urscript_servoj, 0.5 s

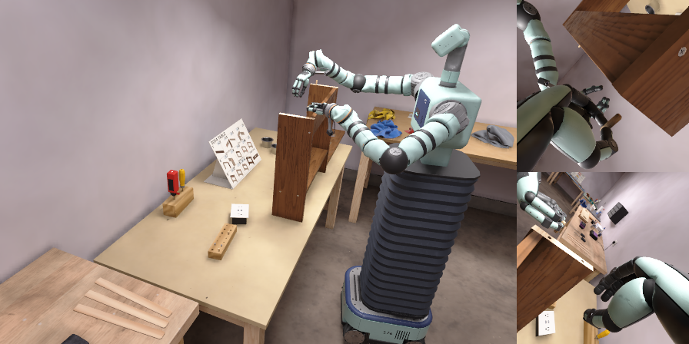R joints 73 33 -30 68 107 -83 3, 602 -62 1314, 13 24 -96, 49 83 28, 22, tips 13 22 104, 18 57 105, 3 57 105. L joints 49 54 -42 113 38 -23 -42, 556 89 1306, 99 -16 -3, 16 99 -1, 0, tips 15 -31 90, 16 -46 91, 5 -38 54. Torso joints 430. Base. Camera 504 1601 1787, 14 -87 -47, -98 -18 4
servoj([1.2781, 0.5841, -0.5247, 1.1924, 1.8603, -1.4544, 0.0463]) # right
rq_move(186) # right
set_thumb([0.013, 0.022, 0.104]) # right
set_index([0.018, 0.057, 0.105]) # right
set_middle([0.003, 0.057, 0.105]) # right
servoj([0.8515, 0.9383, -0.7282, 1.9772, 0.6637, -0.4092, -0.7295]) # left
rq_move(255) # left
set_thumb([0.015, -0.031, 0.090]) # left
set_index([0.016, -0.046, 0.091]) # left
set_middle([0.005, -0.038, 0.054]) # left
set_torso([0.430])
set_base([0.000, 0.000, 0.0000])

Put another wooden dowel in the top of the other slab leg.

servoj([0.8210, 0.9325, -0.7315, 1.9674, 0.6370, -0.3785, -0.7458]) # left
set_thumb([0.015, -0.033, 0.089]) # left
set_index([0.017, -0.042, 0.089]) # left
set_base([0.000, 0.000, 0.0003])
